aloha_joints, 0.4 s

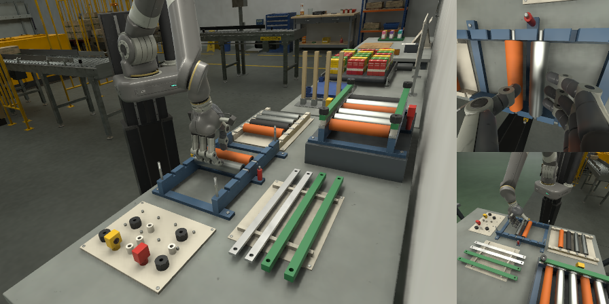R joints -23 37 -20 119 30 46 18, 485 107 95, -12 23 -97, 49 -83 -26, 45, tips 0 -36 176, 30 33 178, 0 33 178, -30 33 178. Torso joints 875. Base. Camera 1299 -231 538, -81 38 -45, 46 89 -8
[-0.395, 0.641, -0.343, 2.081, 0.524, 0.809, 0.306, 0.30, 0.000, -0.036, 0.176, 0.030, 0.033, 0.178, 0.000, 0.033, 0.178, -0.030, 0.033, 0.178, 0.875, 0.000, 0.000, 0.000]

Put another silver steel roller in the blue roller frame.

[-0.590, 0.537, -0.355, 2.182, 0.528, 0.734, 0.506, 0.30, 0.000, -0.035, 0.176, 0.030, 0.033, 0.178, 0.000, 0.032, 0.178, -0.030, 0.034, 0.178, 0.875, 0.000, 0.000, 0.000]
